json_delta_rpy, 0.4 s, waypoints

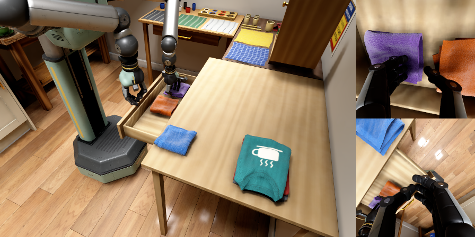R 482 -234 942, -1 0 -100, -71 -71 0, 0, tips 0 -8 144, 23 3 146, 0 6 148, -23 2 146. L 482 136 727, -1 16 -99, -6 -98 -16, 35, tips 0 27 145, 23 -25 147, 0 -26 147, -23 -25 146. Base. Camera 905 -811 1508, -27 66 -70, 92 38 1

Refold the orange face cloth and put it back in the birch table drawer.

{"right": {"position": {"x": -0.1, "y": 0.3, "z": 0.2}, "rotation": {"roll": -0.1, "pitch": 0.0, "yaw": 0.0}, "thumb": {"thumb_x": 0.0, "thumb_y": 2.5, "thumb_z": -0.4}, "index": {"index_x": 0.0, "index_y": -0.3, "index_z": 0.2}, "middle": {"middle_x": 0.0, "middle_y": -3.8, "middle_z": -1.6}, "ring": {"ring_x": 0.0, "ring_y": 0.3, "ring_z": 0.1}}, "left": {"position": {"x": 13.5, "y": -19.8, "z": 89.5}, "rotation": {"roll": -9.7, "pitch": 0.1, "yaw": 2.8}, "thumb": {"thumb_x": 0.0, "thumb_y": 0.4, "thumb_z": 0.1}, "index": {"index_x": 0.0, "index_y": 0.2, "index_z": -0.1}, "middle": {"middle_x": 0.0, "middle_y": 0.1, "middle_z": 0.1}, "ring": {"ring_x": 0.0, "ring_y": 0.6, "ring_z": -0.1}}, "base": {"forward": 0.1, "left": -0.1, "turn_left": 0.0}}
